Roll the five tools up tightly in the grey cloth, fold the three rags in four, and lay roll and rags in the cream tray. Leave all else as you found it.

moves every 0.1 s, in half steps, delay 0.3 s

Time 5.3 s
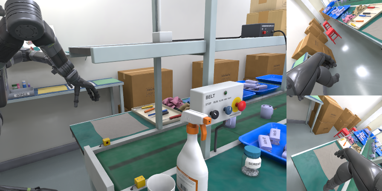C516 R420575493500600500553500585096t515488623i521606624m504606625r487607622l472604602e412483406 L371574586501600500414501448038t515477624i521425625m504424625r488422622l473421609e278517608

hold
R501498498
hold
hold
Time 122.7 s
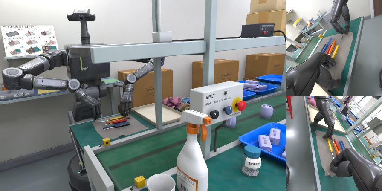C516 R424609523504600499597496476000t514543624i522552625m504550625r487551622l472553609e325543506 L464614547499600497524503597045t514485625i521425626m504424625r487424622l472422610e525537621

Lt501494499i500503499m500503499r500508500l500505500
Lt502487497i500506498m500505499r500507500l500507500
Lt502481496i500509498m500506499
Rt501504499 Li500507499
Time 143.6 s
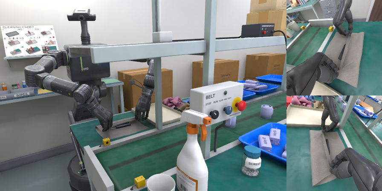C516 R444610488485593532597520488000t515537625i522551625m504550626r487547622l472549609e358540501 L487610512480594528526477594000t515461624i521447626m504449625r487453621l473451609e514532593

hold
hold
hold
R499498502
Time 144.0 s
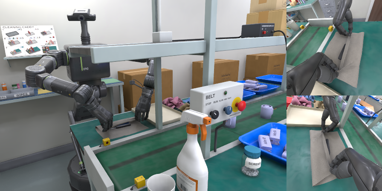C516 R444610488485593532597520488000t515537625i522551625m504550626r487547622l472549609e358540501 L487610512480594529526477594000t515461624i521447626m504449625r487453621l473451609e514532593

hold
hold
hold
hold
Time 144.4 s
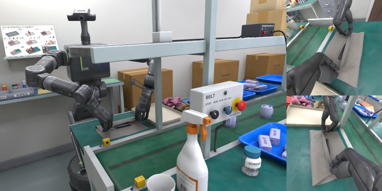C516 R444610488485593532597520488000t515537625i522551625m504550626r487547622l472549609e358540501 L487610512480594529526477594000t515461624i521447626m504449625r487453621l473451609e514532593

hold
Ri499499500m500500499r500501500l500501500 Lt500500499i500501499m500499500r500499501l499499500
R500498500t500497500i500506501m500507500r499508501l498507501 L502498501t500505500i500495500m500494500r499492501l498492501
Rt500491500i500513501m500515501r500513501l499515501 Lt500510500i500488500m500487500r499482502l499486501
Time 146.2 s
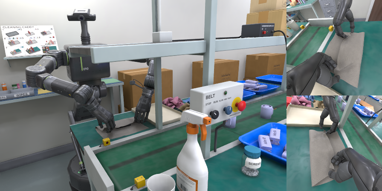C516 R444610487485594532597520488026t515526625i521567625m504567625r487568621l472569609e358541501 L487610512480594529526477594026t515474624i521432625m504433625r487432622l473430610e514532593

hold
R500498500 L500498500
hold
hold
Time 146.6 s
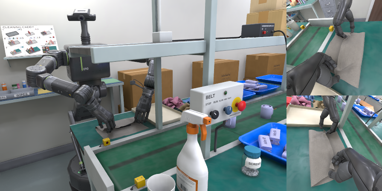C516 R445610487485593532597520488026t515526625i521567625m504567625r487568621l472569609e359541501 L487610511480594529526477594026t515474624i521432625m504433625r487432622l473430610e513532592

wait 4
R498496504
hold
hold
hold
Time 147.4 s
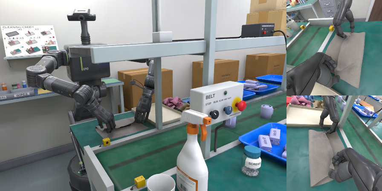C516 R445610487485593532597520488026t515526625i521567625m504567625r487568621l472569609e359541502 L487610511480594529526477594026t515474624i521432625m504433625r487432622l473430610e513532592

R499492502 L499492502
R499484502 L499484502e499488497
R499474502 L499472502
R496468503e497478496 L498466504
R491466504496502500500 L500466509496498498500
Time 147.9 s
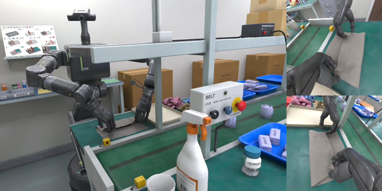C516 R445609487485594532597520488026t515526625i521567625m504567625r487568621l472569609e359540501 L487609511480594529526477594026t515474624i521432625m504433625r487432622l473430610e513531592

R483466507492504498500 L499468515494496495500
R472472511485508495500 L500472522488492489500
R465474511479510492500 L499474529483490485500
R460476513476512490500 L496476534480488483500
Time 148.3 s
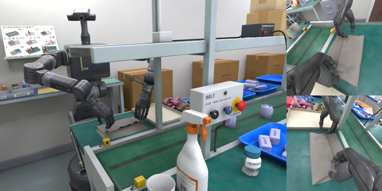C516 R443603487485594530597520486026t515526625i521567625m504567625r487568621l472569609e355535500 L488603512481594527524478595026t515474624i521432625m504433625r487432622l473430610e515526595

R457476514476512490500 L497476537480488483500
R456476516476512490500 L496478538480488483500
R456478516475512492500 L497478537480488486500e518476545
R464482513479510492500 L496482529484490487500
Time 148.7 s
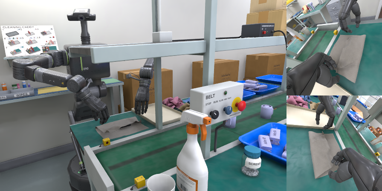C516 R436598489493599515596510476026t515526625i521567625m504567625r487568621l472569609e341529500 L488598518491599513515489598026t515474624i521432625m504433625r487432622l473430610e520517603

R475486510485508495500e467488508 L500486522487492491500
R487492507493504496500 L499490511
L500496504
L499500502501500498500
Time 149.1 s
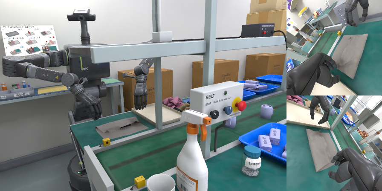C516 R429595491500600501595501468026t515526625i521567625m504567625r487568621l472569609e330526502 L487595523499600501508499600026t515474624i521432625m504433625r487432622l473430610e523514611

hold
L499498502
R497498501 L497496501500498500500t500505500i500495500m500494500r500495500l500495500
R496498498500498500500 L493498496500494500500t500511500i500490500m500489500r500489500l500489500
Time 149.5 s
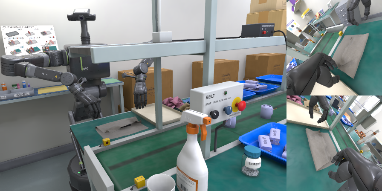C516 R429595491501600500595500467026t515526625i521567625m504567625r487568621l472569609e329525502 L487595524500600500507500600026t515474624i521432625m504433625r487432622l473430610e523514611

R493500496500496500500 L486500493500490500500t500516500i500485500m500484500r500488500l500486500
R490500493500494500500 L479502489500488500500t500518500i500483500m500483500r500486500l500484499
R487500491500492500500 L475502487498484499500t500518500i500482500m500482500r500483500l500485497
R485500490500492500500 L476502486498482499500t500518500i500483500m500483500r500482499l500486495
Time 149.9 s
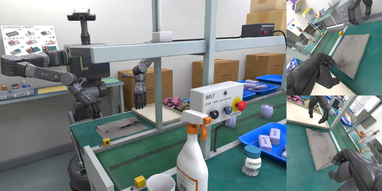C516 R428595490500600500595500469026t515526625i521567625m504567625r487568621l472569609e329525502 L486595523500600500503500600045t515483625i521423626m504423625r487423622l472420610e522514610

R487500491500492500500 L476502486500482500500t500518499i500484499m500483500r500480499l500490496
R488500492498492499500 L476502486500484500500l500493496
R488500492498492499500 L476502486498484499500i500494499m500493500r500492500l499493496
R486500493500492500500 L476502486498484499500e486504470
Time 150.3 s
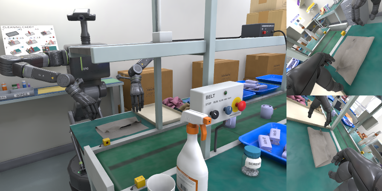C516 R425595488500600501597500474026t515526625i521567625m504567625r487568621l472569609e327525503 L482596520500600500492500600091t515506624i521400626m504400626r487401622l473403606e521517605

R487500491499492502500 L476500486497482501500e484504469
R488500492499492502500 L475502487500482500500
R488500492500492500500 L476500486500482500500
R488500494500492500500 L475502487500484500500
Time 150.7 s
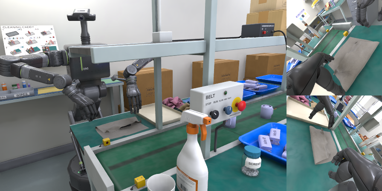C516 R423596486500600500598500480026t515526625i521567625m504567625r487568621l472569609e325526504 L477597516500600499480501598096t515512623i521396625m503394626r487393622l472396602e518518599

R487500491500492500500 L476502486498484499500
R488500492500492500500 L476502486498482499500
R488500492500492500500 L478502486498482499500
R489500495500492500500 L477504488500484500500
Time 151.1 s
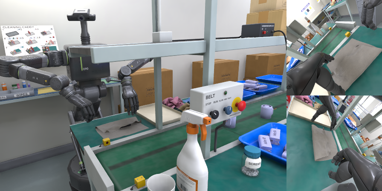C516 R421596484500600500599500485026t515526625i521567625m504567625r487568621l472569609e324527504 L472597513501600499469501595096t515512623i521396625m503393626r487393622l472396602e514520592

R489500495500492500500 L479504489500484500500
R491500495500492500500 L482504491500482500500
R494498495 L484508492498486499500e477506475
R495498497 L485512490498492499500
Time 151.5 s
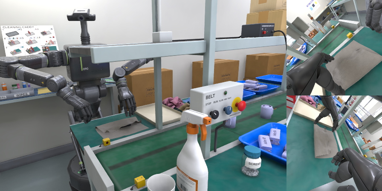C516 R418597482500600500600500491026t515526625i521567625m504567625r487568621l472569609e322528504 L467598510501600499458501591096t515512623i521396625m503393626r487393622l472396602e509523586

R496500500 L486514493
R497500501 L488516494
L491518495
L490520497
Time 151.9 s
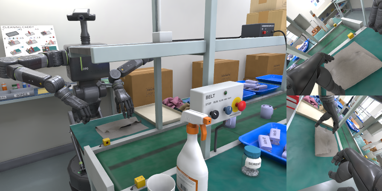C516 R417597481500600500600500493026t515526625i521567625m504567625r487568621l472569609e322528505 L464601508501600498451502587096t515512623i521396625m503393626r487393622l472396602e505524582

L492518498
L494512499
L496508500
hold
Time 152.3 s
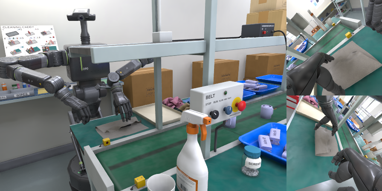C516 R417597481500600500600500493026t515526625i521567625m504567625r487568621l472569609e322528505 L462605506501600498451502587096t515512623i521396625m503393626r487393622l472396602e503527580

hold
hold
R499498502500498500500
hold
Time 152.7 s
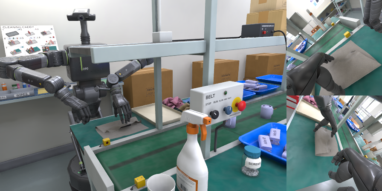C516 R417597481500600500600500493026t515526625i521567625m504567625r487568621l472569609e322528505 L461606506501600498452502587096t515512623i521396625m503393626r487393622l472396602e503528579

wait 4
R503496504 L503496504
hold
hold
hold
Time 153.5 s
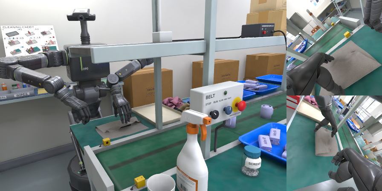C516 R417597481500600501600500494026t515526625i521567625m504567625r487568621l472569609e322528505 L461606506501600498452502587096t515512623i521396625m503393626r487393622l472396602e503528580

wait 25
L501502503
L501506503
L501512503
L499514502
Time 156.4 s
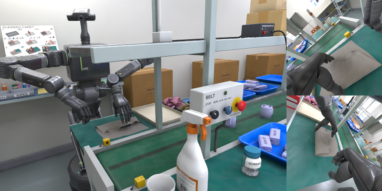C516 R417597481500600501600500494026t515526625i521567625m504567625r487568621l472569609e322528505 L462606506501600498452502587096t515512623i521396625m503393626r487393622l472396602e503528580

L498516504
L500516504
L501518503e496506495
Re503494499 L501516503
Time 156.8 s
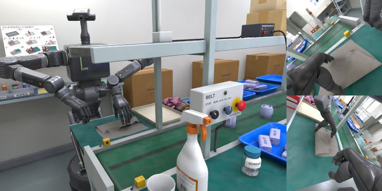C516 R417597481500600501600500494026t515526625i521567625m504567625r487568621l472569609e322528505 L462609506501600498452502587096t515512623i521396625m503393626r487393622l472396602e503530579

L501512503
L501508503
hold
hold
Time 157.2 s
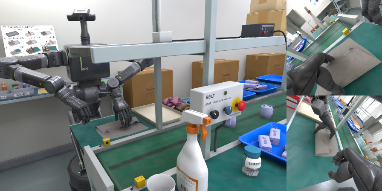C516 R417597481500600501600500494026t515526625i521567625m504567625r487568621l472569609e322527505 L462612506501600498452502587096t515512623i521396625m503393626r487393622l472396602e502531579

hold
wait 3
L500498504t500492502i500505501m501505500r500505500l500503502
L499498506i500505501
L499498506t500493501i500503500r500505500
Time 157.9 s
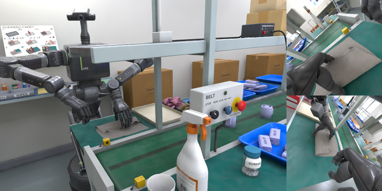C516 R417597481500600501600500494026t515526625i521567625m504567625r487568621l472569609e322527505 L462613507501600498452502587096t515512623i521396625m503393626r487393622l472396602e502532579

L497498505i500498499m500504500r500505500
L497498505m500504500l501501501
L496498507
Lt500495501i500495499m500499500r500502500l501504502
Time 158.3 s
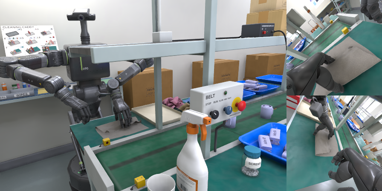C516 R417597481500600501600500494026t515526625i521567625m504567625r487568621l472569609e322527505 L461613507502600498451502587087t515504624i521404627m504399626r487399622l472399604e502532579

L499498506t500490501i500497499m499500500
Lt500488501i500499500m500501500
L500498504i500501500
Lt500491501m500502500r500502500l500501500
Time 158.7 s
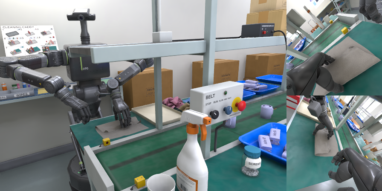C516 R417597481500600501600500494026t515526625i521567625m504567625r487568621l472569609e322527505 L461613508501600498452502587084t515501625i521402627m504401626r487403622l473402606e502532579

hold
hold
hold
L500500504
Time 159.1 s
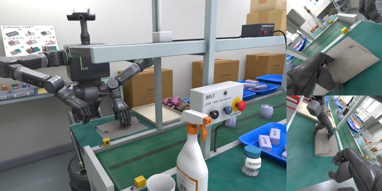C516 R417597481500600501600500494026t515526625i521567625m504567625r487568621l472569609e322527505 L461613508502600498452502587083t515499625i521402626m504401625r487402621l473404606e502532579

L499500506
hold
L499498506
L497500505
L496500507
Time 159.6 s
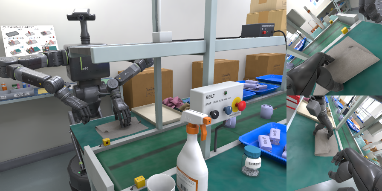C516 R417597481500600501600500494026t515526625i521567625m504567625r487568621l472569609e322527505 L460613508502600498452503587083t515499625i521402626m504401625r487403621l473404606e502532579

hold
hold
hold
hold
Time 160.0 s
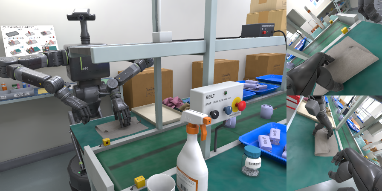C516 R417597481500600501600500494026t515526625i521567625m504567625r487568621l472569609e322527505 L460613509502600498451503587083t515499625i521402626m504401625r487403621l473404606e502532579

hold
hold
hold
hold
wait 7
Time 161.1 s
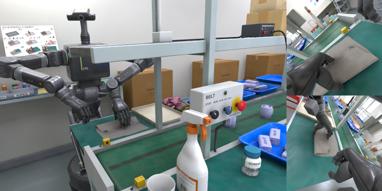C516 R417597481500600501600500494026t515526625i521567625m504567625r487568621l472569609e322527505 L460613509502600498451503587083t515499625i521402626m504401625r487402621l473404606e502533579

hold
hold
hold
hold
hold
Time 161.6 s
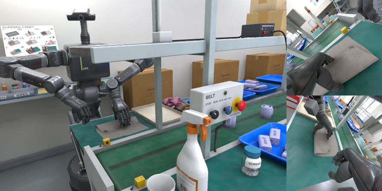C516 R417597481500600501600500494026t515526625i521567625m504567625r487568621l472569609e322527505 L460613509502600498451503587083t515499625i521402626m504401625r487402621l473404606e502533579

hold
hold
hold
hold
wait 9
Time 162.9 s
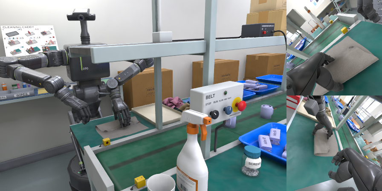C516 R417597481500600501600500494026t515526625i521567625m504567625r487568621l472569609e322527505 L460613509502600498451503587083t515499625i521401626m504401625r487402621l473404606e502533579

L501498503
L501496503
L501494503
L501494503
L501494503
hold
